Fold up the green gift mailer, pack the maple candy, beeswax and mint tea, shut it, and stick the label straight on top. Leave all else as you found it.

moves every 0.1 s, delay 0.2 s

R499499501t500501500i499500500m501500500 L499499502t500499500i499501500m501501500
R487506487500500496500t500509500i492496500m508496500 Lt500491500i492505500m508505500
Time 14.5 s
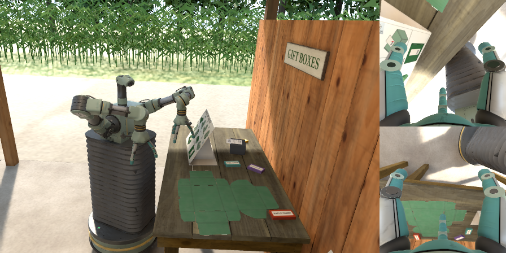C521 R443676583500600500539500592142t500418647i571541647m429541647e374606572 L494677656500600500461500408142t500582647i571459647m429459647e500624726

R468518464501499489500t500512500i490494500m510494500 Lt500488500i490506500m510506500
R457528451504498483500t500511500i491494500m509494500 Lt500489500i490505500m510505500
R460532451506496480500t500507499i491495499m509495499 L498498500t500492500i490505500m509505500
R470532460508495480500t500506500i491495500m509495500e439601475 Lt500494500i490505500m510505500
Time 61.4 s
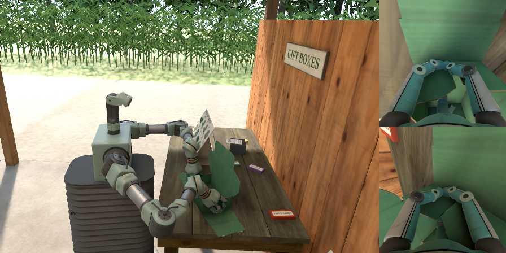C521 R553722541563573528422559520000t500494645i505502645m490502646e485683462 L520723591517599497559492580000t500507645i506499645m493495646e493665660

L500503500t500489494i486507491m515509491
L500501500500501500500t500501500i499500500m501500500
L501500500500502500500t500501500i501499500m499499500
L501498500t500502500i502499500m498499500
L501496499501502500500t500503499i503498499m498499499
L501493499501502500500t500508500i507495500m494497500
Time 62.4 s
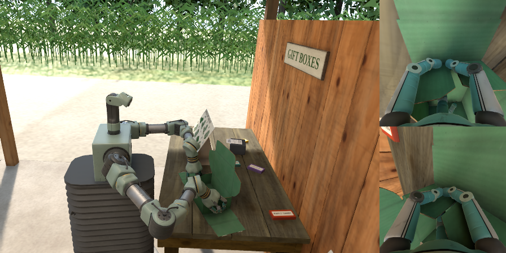C521 R554722541563572529422560520000t500494645i505502645m490502646e484683461 L521720591517599497562492578026t500522646i517492646m481489646e493661660

L498457510499500500500t500500501m498499500
L495461521498500501500
L489474539497501502500t500498500
L485489556496501503500
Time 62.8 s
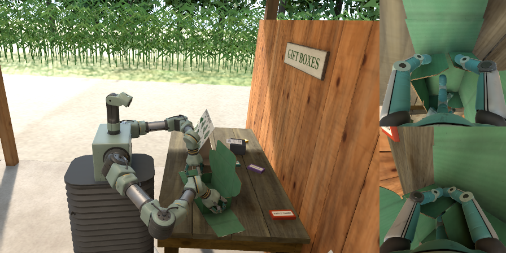C521 R554722541563572530422560520000t500494645i504502645m490502646e484683461 L521709592517599496562493578051t500535647i529483647m472484647e492655662

R499517502 L483504565497502504500
L484514566498503505500
L488522560499506506500
L492528553501508506500
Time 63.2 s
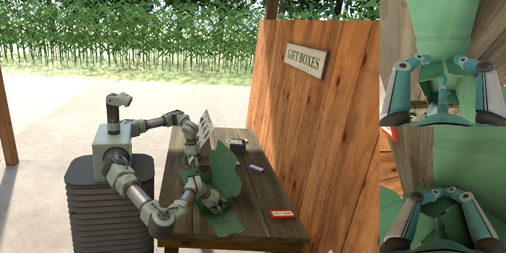C521 R554722541563572530422560520000t500494645i504502645m490502646e484683461 L515704609514599492563497578050t500533647i529483647m472484646e483654682

L496532548502509506500
L497533543502509506500
L499524531502507505500
L499514517
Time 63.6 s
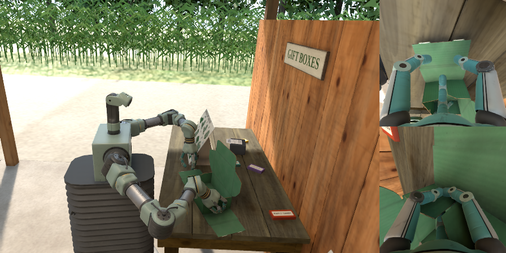C521 R554722541563572530422560519000t500494645i504502645m490502646e484683461 L512711624508599491568501573050t500533647i529483647m472484646e476658692

hold
hold
hold
hold
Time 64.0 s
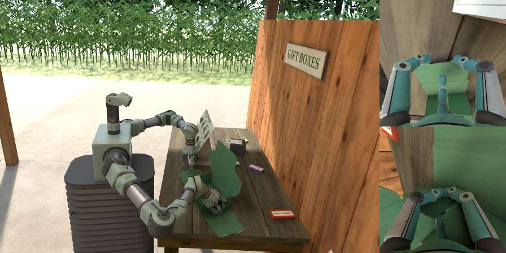C521 R554722541563572530422560519000t500494645i504502645m490502646e484683461 L511717633503600492572503569050t500533647i529483647m472484646e472661696

hold
hold
L502499498
hold
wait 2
